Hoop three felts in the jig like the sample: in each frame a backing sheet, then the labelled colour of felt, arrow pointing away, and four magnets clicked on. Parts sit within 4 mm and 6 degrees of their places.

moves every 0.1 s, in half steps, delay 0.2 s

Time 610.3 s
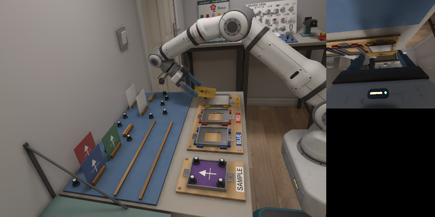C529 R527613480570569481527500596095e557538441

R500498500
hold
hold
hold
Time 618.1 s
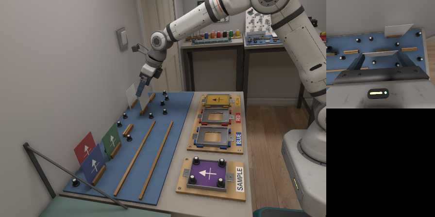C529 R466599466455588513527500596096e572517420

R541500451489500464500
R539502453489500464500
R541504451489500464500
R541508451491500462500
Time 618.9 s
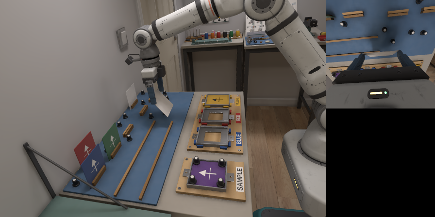C529 R485600444511599498527499596096e564521415

R547524443489500464500
R547526443489500464500
R547528443491500464500
R547530443491500464500
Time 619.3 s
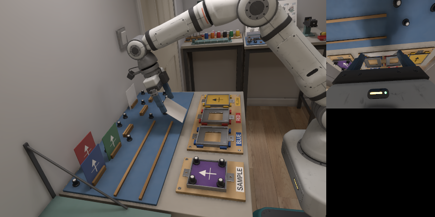C529 R494604433534594491527500596096e560523414

R543528447491500466500
R539526455491500470500
R531520463492500476500
R525514470494500482500
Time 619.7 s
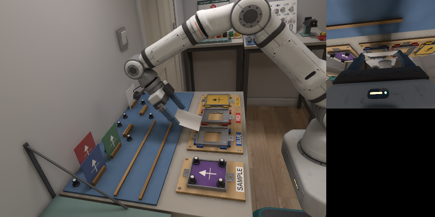C529 R505611420560579484527499596096e553529411

R514508484
R506502496498500496500
hold
hold
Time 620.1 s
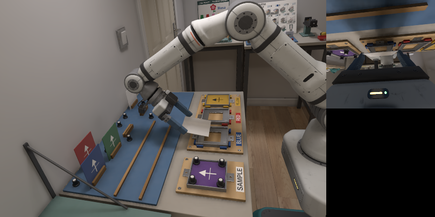C529 R509613415568571482527500596096e551530410

hold
R500500500
hold
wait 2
R516508496
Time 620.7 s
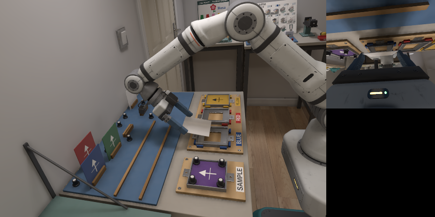C529 R509613415568571481527500596096e551530410

R530518491
R538520489
R536520491
R532518491
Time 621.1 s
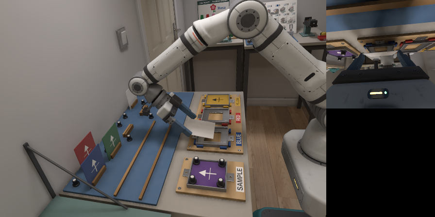C529 R514616413568571481527500596096e554528409

R528516490
R524514492
R518514496
R510508498
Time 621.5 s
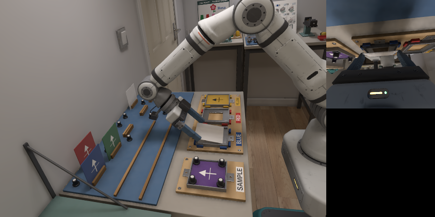C529 R521620411568571481527500596096e556525408

R504504498
hold
hold
hold
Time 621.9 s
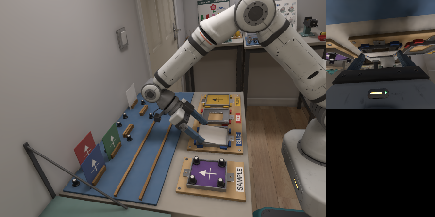C529 R522621411568571481527500596096e557525408

hold
hold
R500500500500500502511
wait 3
R498486500
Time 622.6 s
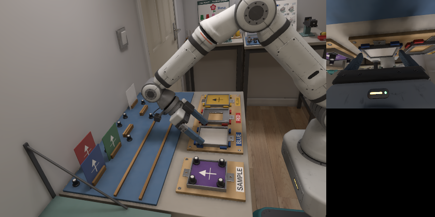C529 R522622411568571481527500596107e557525408

R494462496502500504500
R478450488504500512500
R456456479506500522500
R440466473508500528500
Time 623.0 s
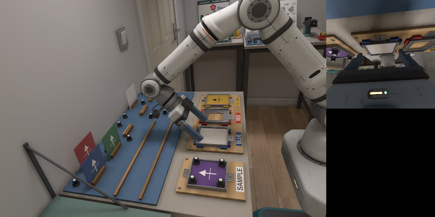C529 R520615410565574482527500596107e560522407

R433474469509500532500
R431476467509500534500
R431478467509500534500
R431478469509500536500
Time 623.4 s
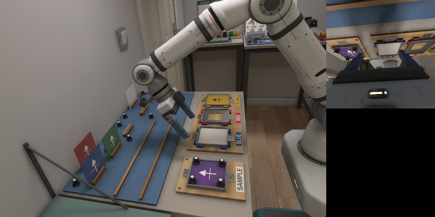C529 R507609404549586487526500596107e563520403

R431476467509500536500
R431478467509500534500
R429480467509500534500
R429480467507500536500
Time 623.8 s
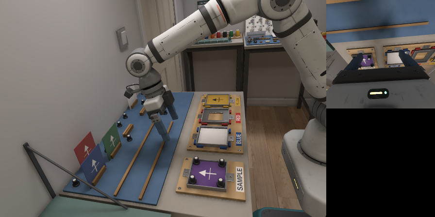C529 R490604396522598495526499596107e566517398

R429480467507500536500
R429484469509500536500
R429488467509500536500
R427490467509500536500
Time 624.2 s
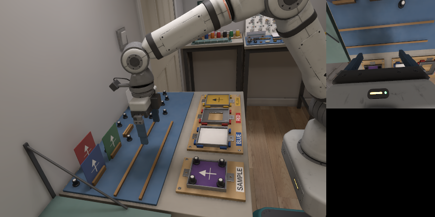C529 R476600390499600501526500596107e567517395

R427492465509500534500
R425496465509500534500
R425498467509500534500
R431500467507500534500
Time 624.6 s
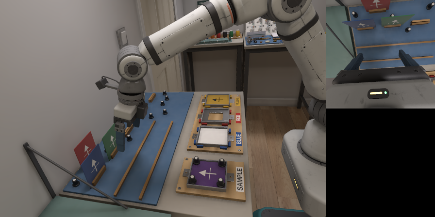C529 R460599383473596508527500596107e566518390

R438500471507500530500
R448500477508500524500
R458500481506500520500
R472500488504500514500
